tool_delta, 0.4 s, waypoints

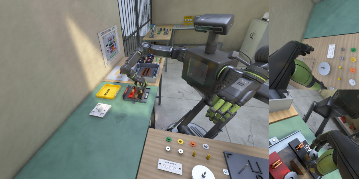R 0 609 875, -1 100 0, 99 1 12, 35, tips 14 22 124, 24 72 125, 6 72 125, -10 42 58, -22 40 53. L 296 366 342, 0 100 0, 93 0 36, 96, tips 15 12 123, 21 -106 124, 4 -106 125, -13 -107 122, -28 -104 102. Base. Camera 1537, -5 58 81, 100 8 0

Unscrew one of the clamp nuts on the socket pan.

R502502500500500598502t500499500i499500500m501501500r500499506l500499503 L500500499500500500500 B500500500
